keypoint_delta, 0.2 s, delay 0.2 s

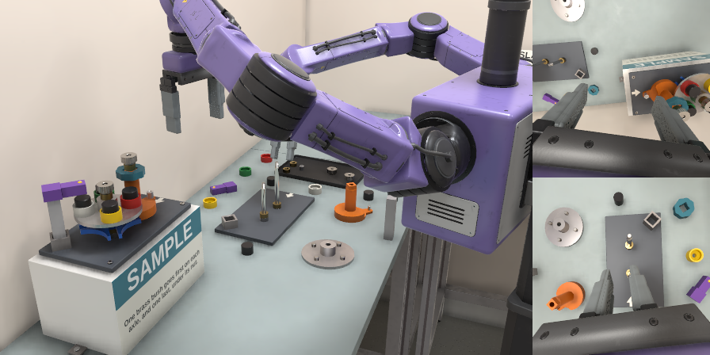R 30 503 1262, -15 90 -41, -95 -1 32, 26. L -131 329 1009, 0 100 0, -66 0 -76, 94. Base. Camera 653, -1 41 91, 100 1 0

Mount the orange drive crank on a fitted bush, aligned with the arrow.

R597498454554521589522521545 L500500500500500500500500500 B500500500
